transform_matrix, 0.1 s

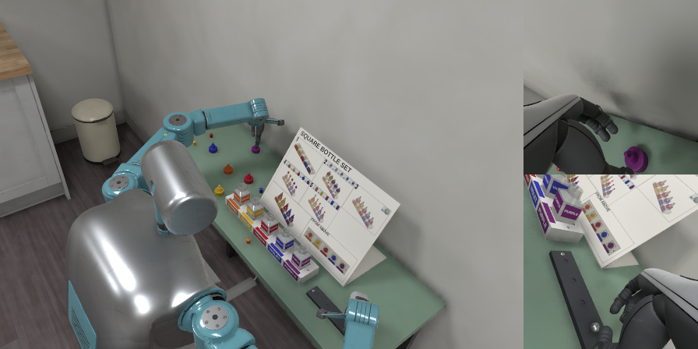R 458 -332 41, -1 0 -100, 87 50 0, 11, tips 18 28 106, 17 65 108, 7 43 74. L 698 431 65, 0 -1 -100, -50 -86 1, 47, tips 15 -16 124, 23 -78 125, 6 -78 125. Base. Camera -148 -657 1092, 47 58 -66, 81 -59 6
right matrix: -0.498 0.867 -0.006 0.458 0.867 0.498 0.002 -0.332 0.005 -0.004 -1.000 0.041; gripper: 0.011; thumb: 0.018 0.028 0.106; index: 0.017 0.065 0.108; middle: 0.007 0.043 0.074
left matrix: 0.864 -0.504 -0.004 0.698 -0.504 -0.864 -0.005 0.431 -0.001 0.006 -1.000 0.065; gripper: 0.047; thumb: 0.015 -0.016 0.124; index: 0.023 -0.078 0.125; middle: 0.006 -0.078 0.125
base: 0.000 0.000 0.000

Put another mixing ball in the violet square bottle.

right matrix: -0.497 0.868 -0.006 0.458 0.868 0.497 0.001 -0.332 0.004 -0.005 -1.000 0.035; gripper: 0.012; thumb: 0.018 0.029 0.106; index: 0.018 0.066 0.108
left thumb: 0.015 -0.015 0.124; middle: 0.006 -0.077 0.125
